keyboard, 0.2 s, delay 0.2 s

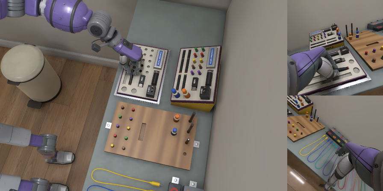R -215 785 -58, -10 99 0, 99 10 -7, 96, tips 15 -12 123, 21 106 124, 4 106 125, -13 107 122. L -58 894 458, -1 95 -33, -99 3 12, 0, tips 14 -37 124, 16 -56 125, 6 -45 63, -10 -43 56. Base. Camera 914, -1 93 37, 100 2 0

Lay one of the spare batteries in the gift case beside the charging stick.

L> thumb 1 2 0 index 0 -2 0
